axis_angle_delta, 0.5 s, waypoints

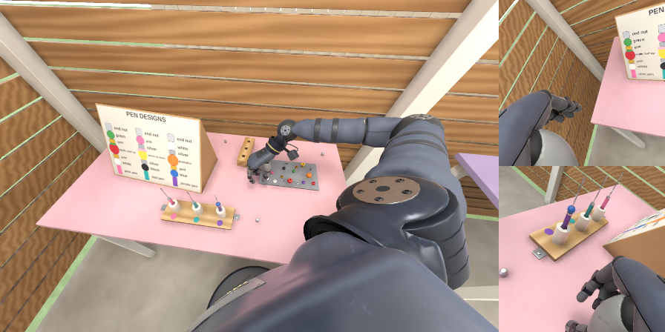R 391 -272 79, -19 9 -98, 40 92 0, 14, tips 15 27 125, 15 67 126, 6 44 74, -10 40 66, -21 39 59. L 445 354 442, 0 0 -100, -100 0 0, 96, tips 15 12 123, 21 -106 124, 4 -106 125, -13 -107 122, -28 -104 102. Base. Head -34 52. Camera 113 -42 625, 51 -35 -79, -56 -83 0

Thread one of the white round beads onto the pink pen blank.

right position: -0.9 -8.4 -2.2; rotation: -0.13 0.13 -0.98 1.5; gripper: 1.4; thumb: 0.0 0.0 0.0; index: -0.1 0.0 0.0; middle: 0.0 0.0 0.0; ring: 0.0 0.0 0.0; little: 0.0 0.0 0.0
base: 0.0 0.0 0.0
